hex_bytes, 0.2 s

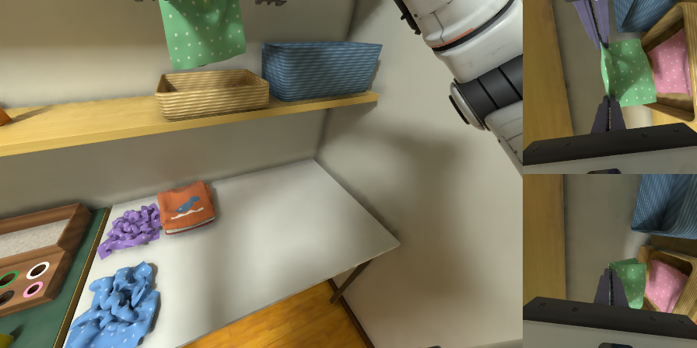R -45 -63 504, -43 23 87, 8 97 -22, 4. L -170 -63 461, -15 23 96, 8 97 -22, 4. Base. Head -12 40. Camera 1378, 0 64 77, 100 0 0

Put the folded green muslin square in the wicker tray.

8237A79BB81F7FF7FDFFF7A67B39A981B81B7F8FDA800800800800800
